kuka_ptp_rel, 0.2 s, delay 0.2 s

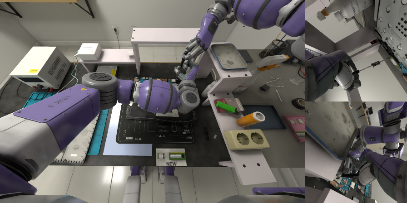R joints 120 34 -96 56 139 -102 -158, 542 -145 204, 10 56 -82, -99 15 -2, 6, tips 15 38 123, 23 58 125, 5 59 125, -10 43 55. L joints 89 -1 -102 89 -30 -85 18, 550 -135 142, 89 43 -11, -44 89 -9, 2, tips 18 -34 106, 19 -59 108, 7 -44 74, -10 -40 66. Torso joints 383. Base. Head 0 63. Camera 164 0 501, 46 0 -89, 0 -100 0

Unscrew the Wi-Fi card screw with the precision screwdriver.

R: PTP_REL {A1 -0.01, A2 -0.03, A3 0.00, A4 -0.05, A5 0.00, A6 -0.01, A7 -0.01}
R: GRIP(0.0)
L: PTP_REL {A1 -0.10, A2 -0.01, A3 -0.05, A4 -0.16, A5 -0.10, A6 0.08, A7 0.11}
L: GRIP(0.0)
L: SET_thumb({thumb_x 0.0, thumb_y 0.4, thumb_z 0.2})
L: SET_index({index_x -0.2, index_y -1.9, index_z -0.4})
